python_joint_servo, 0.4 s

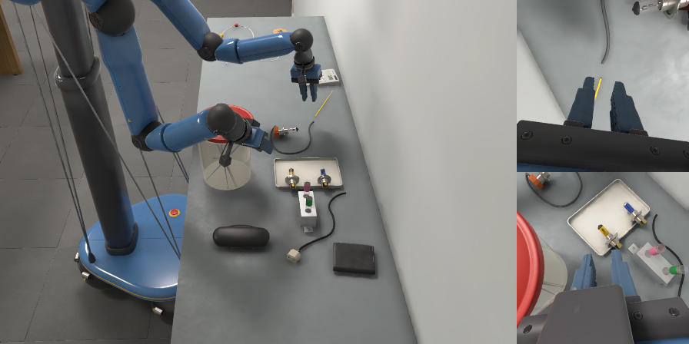R joints 36 2 125 43 -109 -72, 458 -311 190, 50 43 -75, 79 -59 20, 23. L joints -18 32 76 -6 -99 84, 633 61 116, 18 5 -98, -91 39 -15, 24. Torso joints 693. Base. Camera 403 -1454 1096, 2 75 -66, 100 -4 0
right.servo_j([0.623, 0.040, 2.178, 0.747, -1.901, -1.258])
right.gripper.move(0.023)
left.servo_j([-0.313, 0.563, 1.331, -0.106, -1.732, 1.464])
left.gripper.move(0.024)
torso.move(0.693)
base.move(0.000, 0.000, 0.000)

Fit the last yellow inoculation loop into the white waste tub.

left.servo_j([-0.323, 0.614, 1.037, -0.389, -1.498, 1.442])
